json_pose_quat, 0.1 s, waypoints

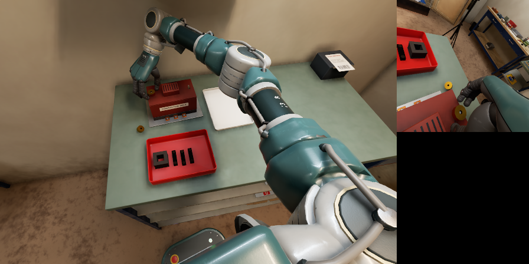R 631 -71 118, 0 0 -100, -43 90 0, 38, tips 15 20 124, 24 73 125, 6 73 125, -10 40 66, -22 39 59. Base. Head -24 57. Camera 119 -31 604, 49 -22 -84, -41 -91 0
{"arm": {"position": [0.631, -0.071, 0.118], "rotation": [0.002, -0.218, 0.976, 0.002], "gripper": 0.038, "thumb": [0.015, 0.020, 0.124], "index": [0.024, 0.073, 0.125], "middle": [0.006, 0.073, 0.125], "ring": [-0.010, 0.040, 0.066], "little": [-0.022, 0.039, 0.059]}, "base": [0.000, 0.000, 0.000], "head": [-0.422, 1.001]}

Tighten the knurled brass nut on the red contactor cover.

{"arm": {"position": [0.632, -0.073, 0.118], "rotation": [0.002, -0.215, 0.977, 0.003], "gripper": 0.016, "thumb": [0.015, 0.030, 0.124], "index": [0.024, 0.064, 0.125], "middle": [0.006, 0.064, 0.125], "little": [-0.021, 0.039, 0.059]}, "head": [-0.416, 0.993]}
